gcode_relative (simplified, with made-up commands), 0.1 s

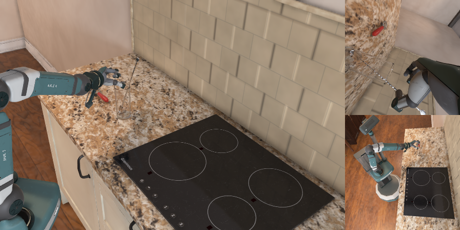R 277 566 183, 77 52 -38, -51 85 13, 29, tips 16 17 107, 16 78 108, 6 44 74. Camera 642 -645 879, -11 82 -57, 99 15 3

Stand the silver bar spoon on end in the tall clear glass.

G91 G1 X-14.7 Y-9.2 Z4.9 A-1.2 B0.7 C0.7 S29.1
